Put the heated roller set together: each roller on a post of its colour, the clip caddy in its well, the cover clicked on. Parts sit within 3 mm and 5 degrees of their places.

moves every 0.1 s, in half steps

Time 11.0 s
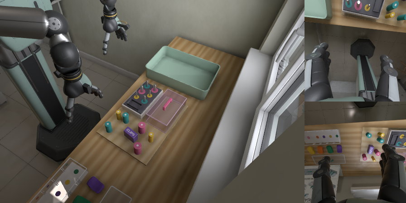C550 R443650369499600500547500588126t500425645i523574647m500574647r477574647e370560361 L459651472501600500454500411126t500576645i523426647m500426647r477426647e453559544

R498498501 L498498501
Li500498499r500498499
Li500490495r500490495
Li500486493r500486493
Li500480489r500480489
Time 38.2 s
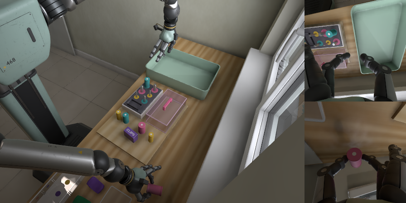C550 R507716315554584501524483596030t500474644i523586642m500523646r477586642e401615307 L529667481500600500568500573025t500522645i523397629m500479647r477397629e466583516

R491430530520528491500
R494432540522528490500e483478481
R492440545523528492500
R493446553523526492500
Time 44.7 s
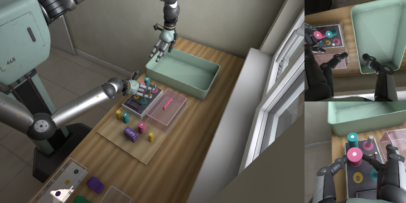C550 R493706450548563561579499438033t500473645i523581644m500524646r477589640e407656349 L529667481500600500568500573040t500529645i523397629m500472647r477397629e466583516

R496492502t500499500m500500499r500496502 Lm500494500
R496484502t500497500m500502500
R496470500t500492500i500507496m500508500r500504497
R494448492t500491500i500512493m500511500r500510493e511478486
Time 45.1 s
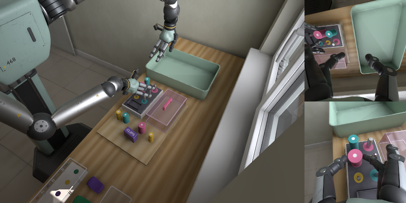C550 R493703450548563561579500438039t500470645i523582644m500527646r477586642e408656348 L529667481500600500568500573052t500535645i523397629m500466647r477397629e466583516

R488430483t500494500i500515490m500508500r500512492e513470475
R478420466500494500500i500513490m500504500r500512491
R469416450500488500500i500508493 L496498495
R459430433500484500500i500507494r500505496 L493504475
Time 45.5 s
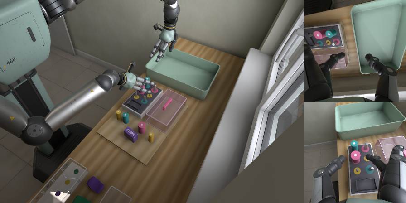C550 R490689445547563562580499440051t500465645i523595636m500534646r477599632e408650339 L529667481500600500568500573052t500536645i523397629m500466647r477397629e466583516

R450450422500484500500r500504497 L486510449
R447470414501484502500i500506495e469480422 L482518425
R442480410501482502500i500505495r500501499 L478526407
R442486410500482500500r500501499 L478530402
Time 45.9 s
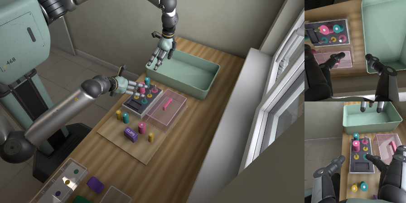C550 R479679428539563567587500450052t500465645i523599632m500534646r477602630e401646322 L527671469500600500568500573052t500536645i523397629m500466647r477397629e469584510

R440490409498482501500i500503497 L478530402e527502442
R440492410498482501500i500502498r500502498 L477530405e525502438
R440490410500482500500 L477530405
R442490410501482502500 L477532405498500501500
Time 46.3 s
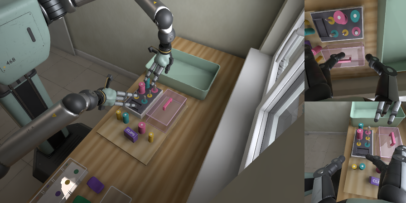C550 R465677406530563572593499463052t500465645i523598633m500534646r477601631e389643307 L522679444500600500568500573052t500536645i523397629m500466647r477397629e475585497

R442490410501482502500i500502498 L479530404
R441490408500482500500 L478532402
R440492410500482500500i500505496 L478530402
R440492410501482502500e444466457 L477530405e511518416
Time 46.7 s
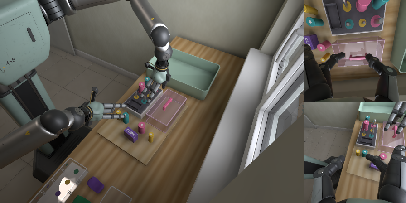C550 R453675387520563575597499475052t500465645i523597634m500534646r477601631e375639296 L518686423499600500568501573052t500536645i523397629m500466647r477397629e479589481

R440490410501482502500 L479532404e507518412
R442488410500482500500 L479532404
R443490411500482500500i500502498 L480532406
R443490411500482500500e457454473 L480532406
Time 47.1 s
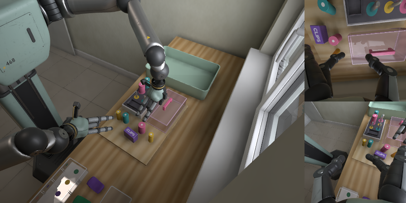C550 R441673367510563577599499487052t500465645i523601630m500534646r477601631e362632287 L514694402499600500568501573052t500536645i523397629m500466647r477397629e480593462

R445490415500482500500e464434472 L481534408
R446490417501484502500i500503498e468434477 L481534412497500499500
R450492426501486502500e475438483 L483534422
R462494445498488501500i500502498e487450490 L488530444
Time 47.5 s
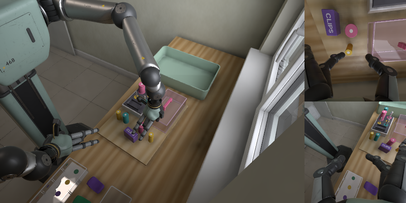C550 R429671349501562578600500499052t500465645i523602630m500534646r477601631e353618282 L510702382499600499568501573052t500536645i523397629m500466647r477397629e476601443

R474494461498492501500e494464496 L491524465
R486496484e505482496 L496512486
R495496498
R499498503500498500500
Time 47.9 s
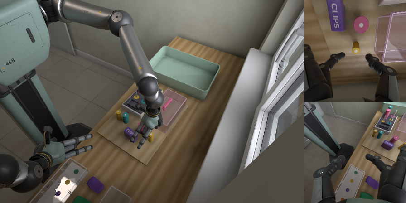C550 R425670343498563578600500502052t500465645i523603629m500534646r477601631e351613281 L509705377499600499568501573052t500536645i523397629m500466647r477397629e474604437

hold
hold
hold
hold
R500498504 L501498506
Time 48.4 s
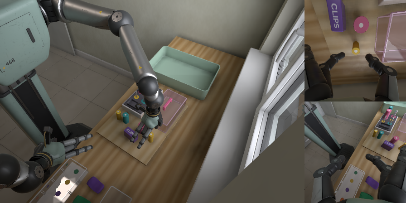C550 R425670343498563578600500503052t500465645i523603629m500534646r477601631e351613281 L509705377499600499568501573052t500536645i523397629m500466647r477397629e474604437

R501500506 L500500509
L499500507
hold
hold
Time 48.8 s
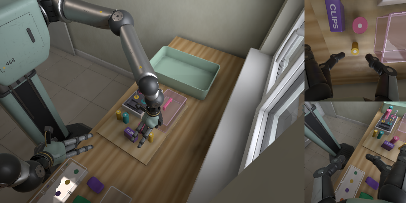C550 R426671343498563578600500503052t500465645i523603629m500534646r477601631e352613281 L510705377499600499568501573052t500536645i523397629m500466647r477397629e475604438

L499510503t500499500m500501500
L499522503499500503500t500496500m500505500
L497528503t500492500m500508500
L499528503t500489500m500511500
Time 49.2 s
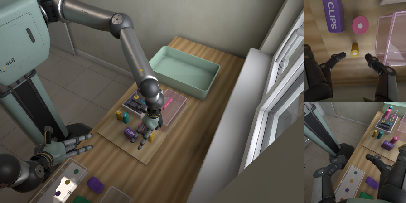C550 R426671343498563578600500503052t500465645i523603629m500534646r477601631e352613281 L510709377498600499568502573046t500533645i523397629m500470647r477397629e474607437

L496528502t500488500m500512500
L497522503t500488500m500512500
L497514503t500499500m500502499
Lt500495499i500502502m500508498r500502502
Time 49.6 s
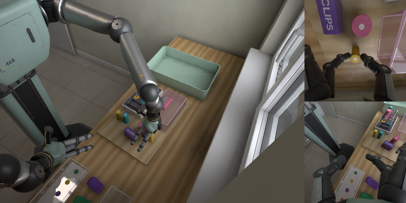C550 R426671343498563578600500503052t500465645i523603629m500534646r477601631e352613281 L509715377498600499568502573023t500522645i523397629m500481647r477397629e474610436

Lt500492497i500506505m500513495r500506505
Lt500494498m500509497
Li500506505m500506499r500506505
L499492503t500496499i500506505m500506498r500506505
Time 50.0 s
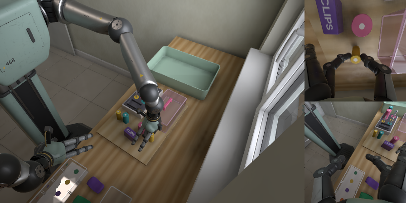C550 R426671343498563578600500503052t500465645i523603629m500534646r477601631e352613281 L509715377498600499568502573021t500521644i523403634m500483646r477403634e474610436

L499470507500502500500i500506505r500506505
L495446513500506500500t500495499m500508497
L488426532500516500500
L482420554500528500500e520428564
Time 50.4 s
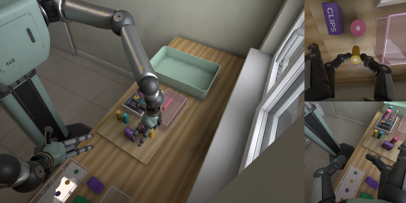C550 R426671343498563578600500503052t500465645i523603629m500534646r477601631e352613281 L509707379498600499571502570021t500521644i523408638m500483646r477408638e476603442

L476426574500534500500t500494498i500501501m500509497r500501501e519430581
L471442587501534502500t500493498i500502501m500511497r500502501
L470460594501532502500t500492498m500512496
L468472600501532502500t500491497m500514495
